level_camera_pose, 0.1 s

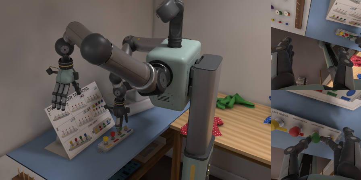R -74 972 1541, 0 100 0, 22 0 97, 21, tips 0 -21 144, 23 80 144, 0 18 146, -23 78 145. L -277 619 1202, 0 100 0, 40 0 92, 126, tips 0 76 145, 23 -74 147, 0 -74 147, -23 -74 147. Base. Camera 1047, 1 43 90, 100 -2 0
R481743635500600500522500597021t500500500i500500500m500500500r500500500 L431655550500600500540500592126t500500500i500500500m500500500r500500500 B500500500

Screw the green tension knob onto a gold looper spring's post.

R481743635500600500541500591007t500510497m500485496
